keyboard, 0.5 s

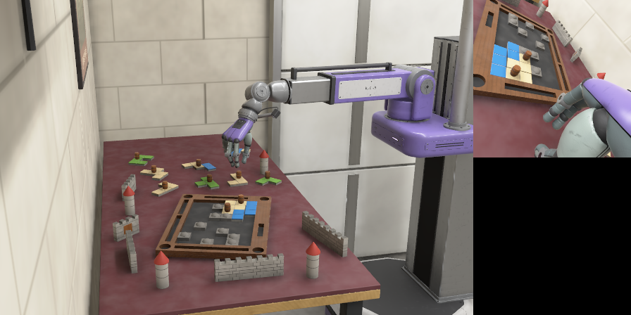R 6 572 1684, 0 100 -2, -63 -1 -77, 29, tips 15 26 122, 24 70 123, 6 70 123, -8 31 78, -18 32 70. Base. Camera 672, 0 32 95, 100 1 0

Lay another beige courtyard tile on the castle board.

> a1 f20 w78 e1
